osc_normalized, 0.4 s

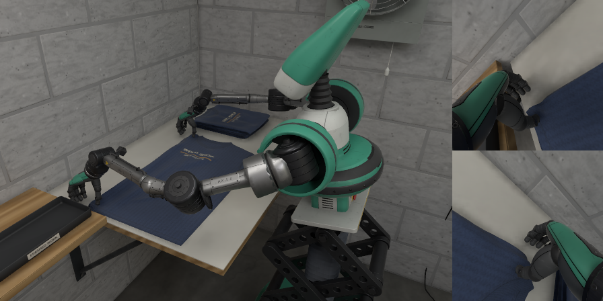R 732 -305 832, -1 -6 -100, 100 0 -1, 52, tips 15 13 124, 21 80 126, 4 80 125, -12 81 122, -27 83 109. L 735 302 832, -1 5 -100, -100 1 1, 52, tips 15 -13 124, 21 -80 125, 4 -81 125, -13 -81 121, -28 -83 109. Base. Camera -143 984 1563, 40 -79 -47, -89 -46 1

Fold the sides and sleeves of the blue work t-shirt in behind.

[0.013, -0.002, 0.005, -0.002, -0.011, -0.001, -0.08, 0.000, 0.000, 0.000, 0.000, 0.000, 0.000, 0.000, 0.000, 0.000, 0.000, 0.000, 0.000, 0.000, 0.000, 0.000, 0.009, -0.001, 0.000, -0.006, -0.014, 0.013, -0.09, 0.000, 0.000, 0.000, 0.000, 0.000, 0.000, 0.000, 0.000, 0.000, 0.000, 0.000, 0.000, 0.000, 0.000, 0.000, 0.000, 0.000, 0.000]
